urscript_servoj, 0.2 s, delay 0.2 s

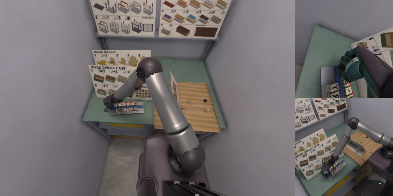R joints -32 61 24 91 21 -6 -49, 410 481 68, -1 5 -100, 43 90 4, 19, tips 16 29 124, 25 62 125, 6 63 125, -10 43 56, -22 42 50. Torso joints 821. Base. Head 3 57. Camera 12 160 843, 54 2 -84, 5 -100 0
servoj([-0.5556, 1.0706, 0.4110, 1.5812, 0.3657, -0.1046, -0.8508])
rq_move(205)
set_thumb([0.016, 0.029, 0.124])
set_index([0.025, 0.062, 0.125])
set_middle([0.006, 0.063, 0.125])
set_ring([-0.010, 0.043, 0.056])
set_little([-0.022, 0.042, 0.050])
set_torso([0.821])
set_base([0.000, 0.000, 0.0000])
set_head([0.0485, 1.0009])

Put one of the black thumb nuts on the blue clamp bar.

servoj([-0.5454, 1.1014, 0.4223, 1.5786, 0.3469, -0.1335, -0.8572])
rq_move(244)
set_thumb([0.017, 0.051, 0.117])
set_index([0.023, 0.052, 0.122])
set_middle([0.006, 0.052, 0.120])
set_ring([-0.011, 0.042, 0.056])
